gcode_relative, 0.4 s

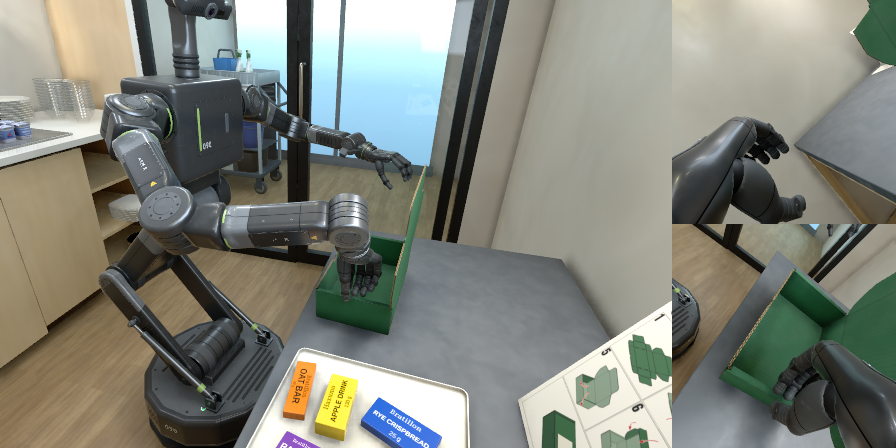R 557 -231 92, 0 -9 -100, 1 100 -9, 6, tips 15 34 124, 21 55 123, 4 55 123, -12 61 122, -27 63 109. L 525 359 147, 59 -19 -79, -75 25 -62, 54, tips 15 -12 124, 21 -81 125, 4 -82 125, -12 -82 122, -28 -84 109. Base. Camera 738 -852 557, -30 85 -43, 93 35 5

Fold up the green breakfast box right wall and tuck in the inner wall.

T1 G91 G1 X0.0 Y0.0 Z0.0 A0.0 B0.0 C0.0 S17.8
T1 M100 (index) 1.1 5.4 1.0
T1 M100 (middle) -0.2 4.2 1.2
T2 G91 G1 X0.3 Y0.0 Z0.2 A0.0 B0.0 C0.0 S54.4
